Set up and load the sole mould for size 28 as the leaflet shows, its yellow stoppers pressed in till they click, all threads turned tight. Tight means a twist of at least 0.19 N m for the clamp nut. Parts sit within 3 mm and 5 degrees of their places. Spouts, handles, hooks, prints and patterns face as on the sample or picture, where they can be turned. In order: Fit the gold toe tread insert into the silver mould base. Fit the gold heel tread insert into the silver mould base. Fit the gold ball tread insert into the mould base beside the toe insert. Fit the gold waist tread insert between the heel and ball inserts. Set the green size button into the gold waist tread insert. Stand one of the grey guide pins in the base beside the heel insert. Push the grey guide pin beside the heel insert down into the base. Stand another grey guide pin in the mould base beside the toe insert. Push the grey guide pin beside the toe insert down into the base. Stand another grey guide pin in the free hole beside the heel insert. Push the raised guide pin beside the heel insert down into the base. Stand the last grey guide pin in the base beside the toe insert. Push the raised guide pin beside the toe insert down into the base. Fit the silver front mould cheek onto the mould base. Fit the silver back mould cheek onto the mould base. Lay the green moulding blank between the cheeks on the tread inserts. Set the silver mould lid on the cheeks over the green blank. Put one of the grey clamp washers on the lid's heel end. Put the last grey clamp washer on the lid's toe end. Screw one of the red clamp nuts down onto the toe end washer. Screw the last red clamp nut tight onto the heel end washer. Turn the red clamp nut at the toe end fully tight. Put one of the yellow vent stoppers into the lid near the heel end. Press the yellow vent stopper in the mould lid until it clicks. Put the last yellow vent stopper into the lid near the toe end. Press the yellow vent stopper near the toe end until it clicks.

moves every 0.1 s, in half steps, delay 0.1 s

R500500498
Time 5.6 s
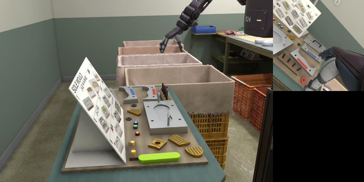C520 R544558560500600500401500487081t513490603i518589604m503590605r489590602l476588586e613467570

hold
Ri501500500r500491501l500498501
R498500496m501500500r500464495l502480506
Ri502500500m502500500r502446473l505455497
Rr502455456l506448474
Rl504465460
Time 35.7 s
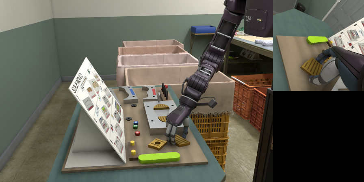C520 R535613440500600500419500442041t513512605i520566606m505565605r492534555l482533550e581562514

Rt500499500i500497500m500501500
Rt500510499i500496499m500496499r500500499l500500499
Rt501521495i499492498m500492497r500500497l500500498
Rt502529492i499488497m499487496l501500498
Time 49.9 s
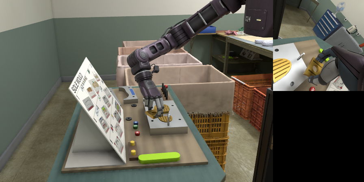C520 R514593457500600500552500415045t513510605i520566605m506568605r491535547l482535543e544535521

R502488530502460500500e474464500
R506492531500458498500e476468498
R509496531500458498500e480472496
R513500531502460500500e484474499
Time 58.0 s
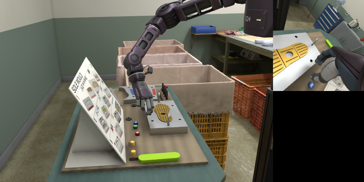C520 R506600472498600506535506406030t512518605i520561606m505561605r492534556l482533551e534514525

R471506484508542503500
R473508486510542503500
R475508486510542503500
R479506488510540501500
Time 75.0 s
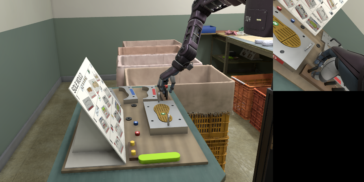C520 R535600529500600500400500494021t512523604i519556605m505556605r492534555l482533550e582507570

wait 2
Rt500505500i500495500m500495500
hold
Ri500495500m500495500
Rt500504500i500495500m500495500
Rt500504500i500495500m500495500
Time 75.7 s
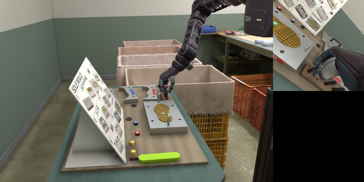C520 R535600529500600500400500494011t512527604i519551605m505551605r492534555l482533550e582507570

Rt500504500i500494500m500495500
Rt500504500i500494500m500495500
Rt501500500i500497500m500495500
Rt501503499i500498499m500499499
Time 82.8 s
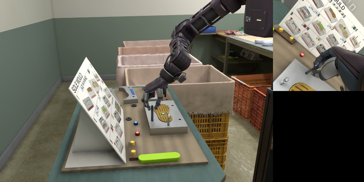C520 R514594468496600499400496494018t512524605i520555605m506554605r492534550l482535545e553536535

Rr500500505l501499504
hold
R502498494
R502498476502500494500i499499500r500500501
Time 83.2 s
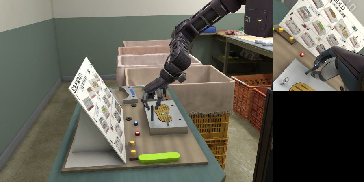C520 R514594467496600499400496494018t512524605i520555605m506555605r492534554l482534549e553536535

R503500460503500490500l500499501
R509504461
R516508475
R523510492
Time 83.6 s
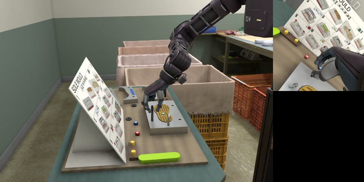C520 R515595461500600500400500494017t512524605i519554605m506555605r492534555l482533550e551538529

R524512500
R520512502
R512512501
R506514498
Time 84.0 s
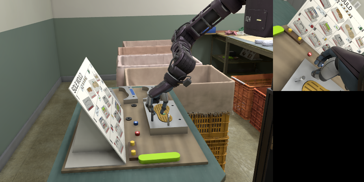C520 R519597461500600500400500494017t512524605i519554605m506555605r492534555l482533550e553540529

R502514498
R500514498
R500516500
R502522500r500500501
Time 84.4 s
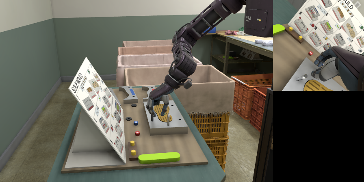C520 R519598461499600500400499494017t512524605i519554605m506555605r492534555l482533550e553541529

R502526500
R502528498
R502530498
R504532500
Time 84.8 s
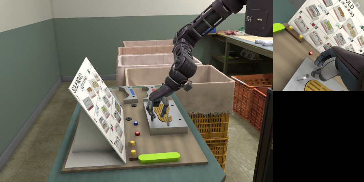C520 R518601461498600501400498494017t512524605i519554605m506555605r492534555l482533550e554542528

R504532500r499500501e502502500
hold
hold
hold
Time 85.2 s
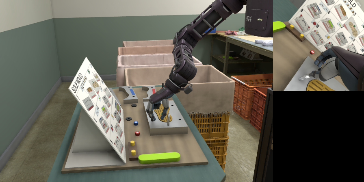C520 R519602461498600501400498494017t512524605i519554605m506555605r491534556l482533550e553542528

hold
R506516502
R508514505
hold
Rr501500500
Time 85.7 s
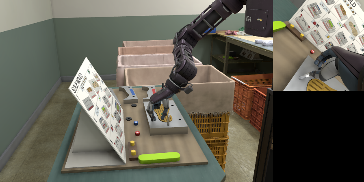C520 R519602462498600501400498494017t512524605i519554605m506555605r491534556l482533550e554541528

hold
Rr501500499
hold
hold
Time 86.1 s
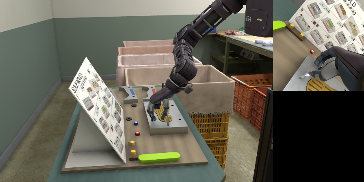C520 R519602462498600501400498494017t512524605i519554605m506555605r492534555l482533550e554541528

R502490500498500498500t500498500i500502500m500502500
R502464498498500500500e487482509
R502444494r499500500e444438503
R508440497e399382484
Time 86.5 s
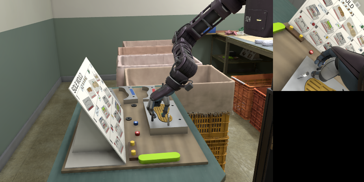C520 R520597461498600500400498493021t512523605i519556605m506556605r492534555l482533550e550537529

R509442509502502498500e394358473
R509452543502508498500e438382503
R514466579502514498500e488424547
R517482606500516498500e525456580
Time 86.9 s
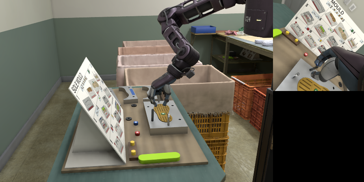C520 R521588468498600500400498498021t512522605i519556605m506557605r491533555l482533550e537516530

R517492614500516498500e545470592
R515500610500514498500e560480595
R515504610500514498500e571480594
R517504610500510498500e577476589
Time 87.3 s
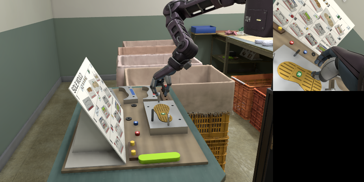C520 R524587490499600500400499508021t512522605i519556605m506557605r491533555l482533550e548511548

R517504612500508500500e579468583
R519506612500506500500e582464575
R519506610500506500500e591466570
R517506610
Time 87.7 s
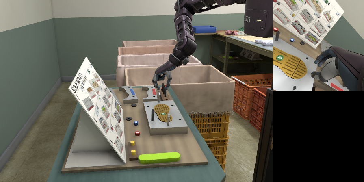C520 R528588512500600499401500512021t512522605i519556605m506557605r491533555l482533550e564505563

R517504610502504500500
R515504612502504500500
R513504609500506500500
R511506611500506500500
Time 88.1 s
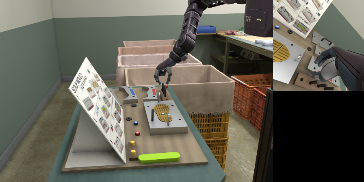C520 R531589533500600500401500515021t512522605i519556605m506557605r491533555l482533550e581499571

R509506609500506500500
R506512599500506500500
R503518583500506500500
R501524556
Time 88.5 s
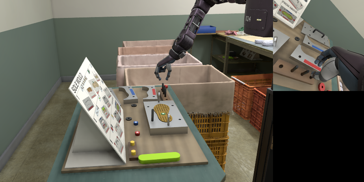C520 R533591553500600499402500519021t512522605i519556605m506557605r491533555l482533550e589495574

R502524530
R499516508
hold
hold
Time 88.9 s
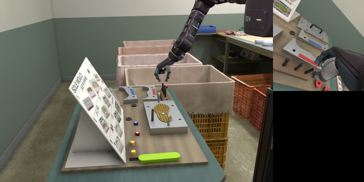C520 R533595557500600499402500519021t512522605i519556605m506557605r491533555l482533550e588496573

hold
R500514498
R500526498502502498500
R500530496
R498524496
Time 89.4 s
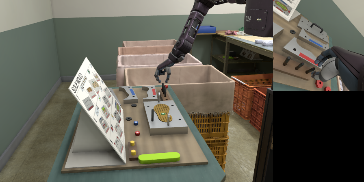C520 R533598557500600500402500520021t512522605i519556605m506557605r491533555l482533550e585498572

R500514498
R500506498
hold
hold
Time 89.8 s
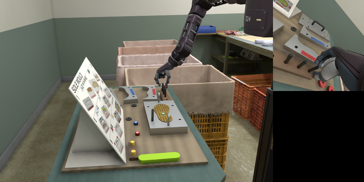C520 R533601557501600500402500520021t512522605i519556605m506557605r491533555l482533550e584499572

hold
Rt500506500i500497500m500495500
hold
Rt500506500i500496500m500495500
Rt500505500i500496500m500495500
Rt500505500i500496500m500495500
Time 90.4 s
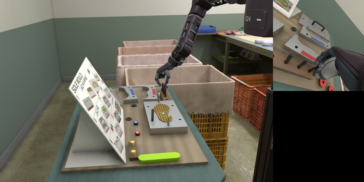C520 R533601557501600500402500520011t512528605i520552605m506552605r491533555l482533550e584499572

Rt500505500i500496500m500495500
Rt500505500i500496500m500495500
Rt500501500i500496501m500499500
Ri500495500
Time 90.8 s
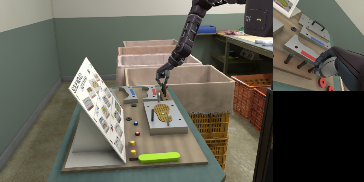C520 R533601557501600500402500520004t513531605i520548605m506547606r491533555l482533550e584499572

Rt500507498i500499499m499497498
Rt501512496i499499498m499495497r500500498l500500498
Rt501509497i500500499m500496498l501500498
Ri499498499m500496499r500500497
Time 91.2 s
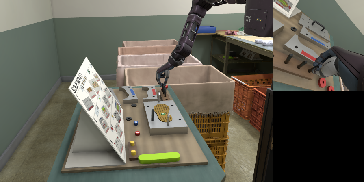C520 R533601557501600500402500520002t513533605i520548605m505547605r491533554l482533549e584499572

Ri499496499l501500498
Rr500500498
hold
hold
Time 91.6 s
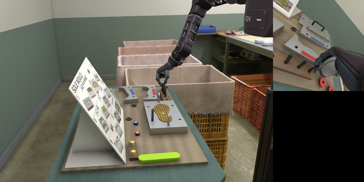C520 R533601557501600500402500520002t513533605i520548605m505547606r492533552l483533547e584499572

R500486498t499506499r500501499l500501499
R500468498
R498442494
R497420488
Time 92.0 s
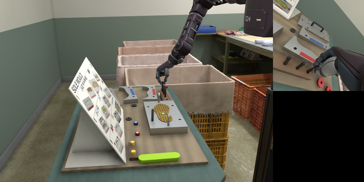C520 R533595557501600500402501520002t513533605i519548605m505547606r492534551l482534546e588496573

R490404473500500502500
R482400456502500504500
R472420429t500508497r500501499l500500499
R464454407502498504500t500509497m500496498
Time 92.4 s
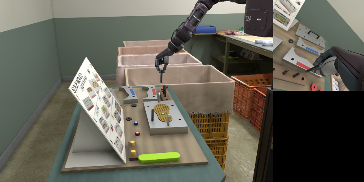C520 R530578549499600501402498521002t513533605i519548605m505547606r492534551l482534546e595491574

R459496392i500496499m500495498r500501498l500501499
R457522386l500501499
R457536388500500502500t499507497m500496498
R457536388t499506498i499497499e386554448
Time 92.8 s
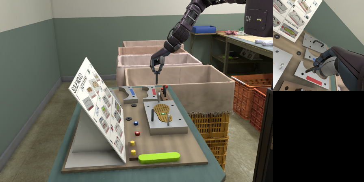C520 R522580529497600501402497520001t513533605i520548605m505547606r492535549l482535544e578499570

R457532386t499507498e389548441
R459526386r500500501
R468528401502500502500l501499501
R476532422
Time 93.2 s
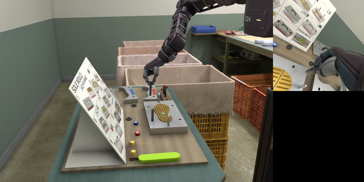C520 R514586508496600502402496520002t512533605i520547605m506547606r492535550l482534545e558508558

R488534453
R496530478
R502518494
hold
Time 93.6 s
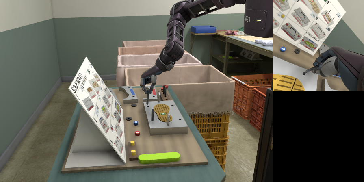C520 R512591502496600502402495520002t512533605i520547605m506547606r492535550l482534545e553513553

R502500498500498500500
hold
hold
hold
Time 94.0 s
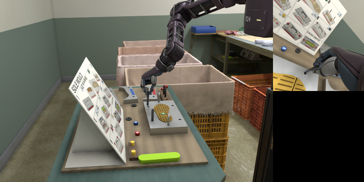C520 R512592502496600502402495519002t512533605i520547605m506547606r492535550l482534545e553513553

R500500500500500498500
R500502498502502496500
R498504498502502494500
R500502498502500494500
R500500500
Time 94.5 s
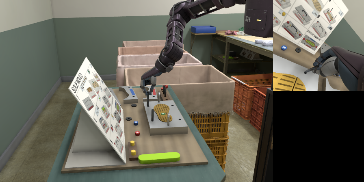C520 R512592502499600503402498520002t512533605i520547605m506547606r492535550l482534545e553513552

hold
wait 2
R502500496502500500500
R502502496
Rt501507498m500497499
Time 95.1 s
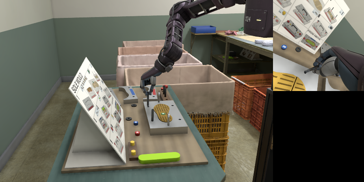C520 R512592502500600504402499519002t512533605i520547605m506547606r492535550l482534545e552513552

hold
hold
hold
hold
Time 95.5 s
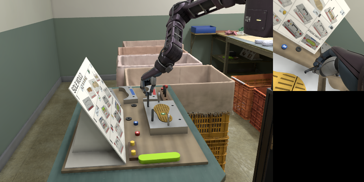C520 R512593502500600504402499519002t513533605i520548605m506547606r492535550l482534545e552514552

hold
R502498498
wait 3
R502500498
R502502498
R502506498
R500508498
R500510498
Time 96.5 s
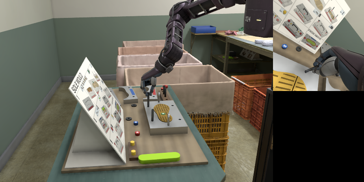C520 R512593502500600504402499519002t513533605i520548605m506547606r492535550l482534545e552514551

R500508498
hold
Rt500508497i499496498m499496498
Rr500500499
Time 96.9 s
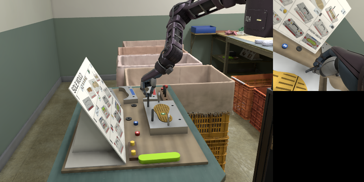C520 R512594502499600504402498519002t513533605i520548605m506547606r492535550l482534545e552515551

Rt500509497l500501499
hold
R500500498r500501499
hold
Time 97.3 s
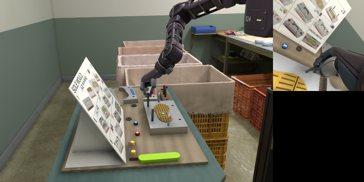C520 R512594502499600504402499519001t513533605i520548605m505546605r492536549l482535544e552515551

hold
hold
R500500498
hold
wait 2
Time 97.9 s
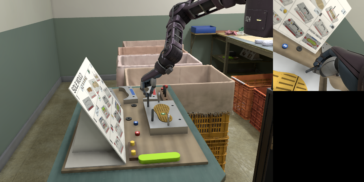C520 R512594502500600504402499519001t513533605i520548605m505546605r492536549l482535544e552515551

Rt500506498m500497499
Rt500502500i500499500m500499500
Rt500499500i500501500m500501500
Rt500497500i500504500m500503500
Rt500494500i500506500m500506500
Rt500490499i500509500m500508499r500500501l500500501
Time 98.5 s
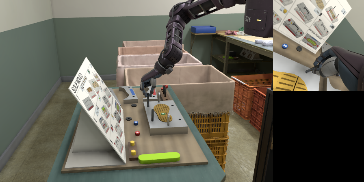C520 R512594502500600504402499519007t513530605i520551605m505549606r492536549l482535544e552515551

Rt500493499i500505500r500498505
Rt500497499i500501500m500503499l501498503
R502498498i500498500m501500500r500500503
Rr500500502l500499502
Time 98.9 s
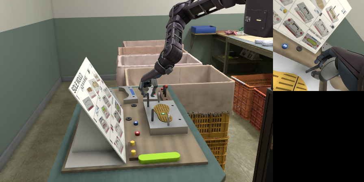C520 R512594502500600504402499519018t513524604i520555605m505555605r492534553l483533547e552515551

R500498494r500500502l500500501
R496500480496500500500l500500501
R493500465492500499500l500500501
R499504464l500500501
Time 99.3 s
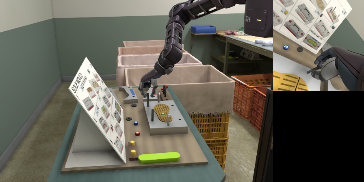C520 R511594499500600502402500519017t513524604i520554605m506554605r492534555l482533548e551515550

R508506471l500500502
R519510484
R523512492
R520512498
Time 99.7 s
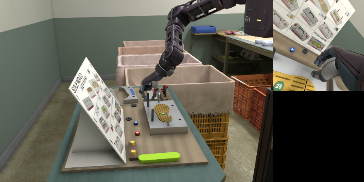C520 R513596495500600501402500519017t513524604i520554605m506554605r492534555l482533550e551518548

R512512499
R506514498
R502514498
R500514498
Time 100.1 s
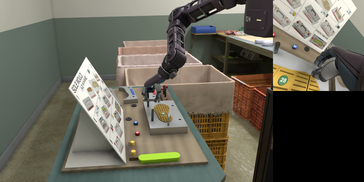C520 R515598495500600501402499519017t513524604i520554605m506554605r492534555l482533550e551519547

R502518500
R502522500
R502524500
R502526500r499499501
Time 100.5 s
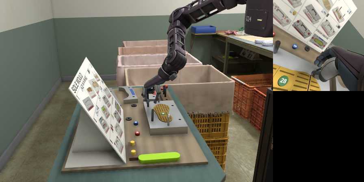C520 R515600495499600502402498519017t513524604i520554605m506554605r492534555l482533550e551521547

R504528500
R504528498e498506494
R504526498
R502520498
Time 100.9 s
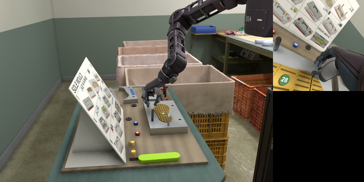C520 R515602495498600502402498519017t513524604i520554605m506554605r491533556l482533550e550521545

hold
R502518500496500496500r500501500
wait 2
R502514500t500498500i500502500m500502500r501501500
R502492498498500498500
R502466496500498500500
